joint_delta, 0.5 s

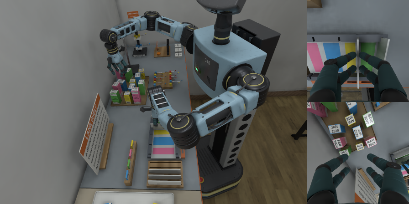R joints 108 65 -101 98 -82 94 80, 480 -335 1056, 0 0 -100, -68 73 0, 41, tips 19 -29 131, 19 29 131, -19 29 131, -19 -29 131. L joints 81 13 -103 104 -103 78 -18, 352 -25 869, 0 1 -100, -38 -93 -1, 5, tips 19 10 130, 19 -11 131, -19 -10 130, -19 11 130. Torso joints 723. Base. Camera 490 596 1656, -14 -70 -70, -95 30 -12

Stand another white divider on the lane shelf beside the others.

R500500500501500500501501t500500500i500501501m500501501r500499501 L545640524583537521431504t500503500i500499500m500499500r500503500 B500500500
